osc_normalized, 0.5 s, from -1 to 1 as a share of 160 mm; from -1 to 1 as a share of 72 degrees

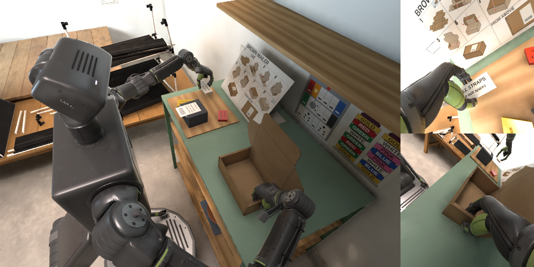R 470 -196 828, 1 -1 -100, -1 100 -1, 6, tips 15 38 124, 24 59 125, 6 58 124, -10 43 55, -22 42 51. L 577 532 862, 1 0 -100, -100 -3 -1, 40, tips 15 -10 124, 24 -65 125, 7 -65 125, -10 -41 57, -22 -41 51. Base. Camera 131 -437 1611, 26 62 -74, 92 -40 -1

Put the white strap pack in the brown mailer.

[0.000, 0.000, 0.000, 0.000, 0.000, 0.000, 1.00, 0.000, 0.000, 0.000, 0.000, 0.000, 0.000, 0.000, 0.000, 0.000, 0.000, 0.000, 0.000, 0.000, 0.000, 0.000, -0.083, -0.369, 0.423, 0.000, 0.000, 0.000, 0.49, 0.000, 0.000, 0.000, 0.000, 0.000, 0.000, 0.000, 0.000, 0.000, -0.006, -0.011, -0.003, 0.000, 0.000, 0.000, 0.000, 0.000, 0.000]
